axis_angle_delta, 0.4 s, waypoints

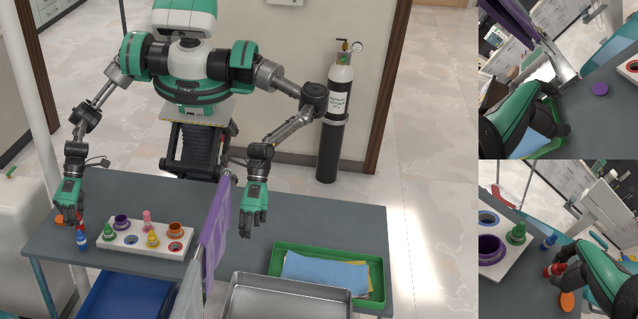R 621 -223 59, 0 0 -100, 100 1 0, 21, tips 15 28 124, 23 64 125, 6 64 126, -10 42 57, -22 41 51. L 612 326 130, 1 1 -100, -100 0 -1, 61, tips 15 -9 125, 23 -85 126, 6 -85 126, -10 -40 66, -21 -39 59. Base. Camera 1620 497 1115, -79 -16 -59, -20 98 1

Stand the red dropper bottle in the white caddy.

right position: 0.0 0.0 4.0; gripper: 0.6; thumb: 0.1 1.0 -0.2; index: -0.1 -0.4 -0.1; middle: -0.1 -0.7 -0.3; ring: -0.1 0.1 -0.1; little: 0.0 0.0 0.0
left position: -0.1 -0.1 0.0; gripper: 6.2; thumb: 0.0 -0.1 0.0; index: 0.0 0.1 0.0; middle: 0.0 0.0 0.0; ring: 0.0 0.0 0.0; little: 0.0 0.0 -0.1
base: 0.0 0.0 0.0
